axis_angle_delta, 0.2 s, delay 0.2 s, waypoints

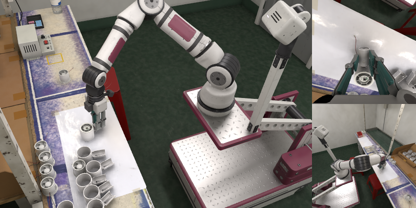R 844 -90 799, 6 2 -100, -38 93 0, 27. Camera 967 771 1778, -29 -64 -71, -92 38 4

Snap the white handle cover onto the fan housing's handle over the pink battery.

position: -0.6 -0.2 -0.6; rotation: 0.37 -0.93 0.00 8.7; gripper: 2.1
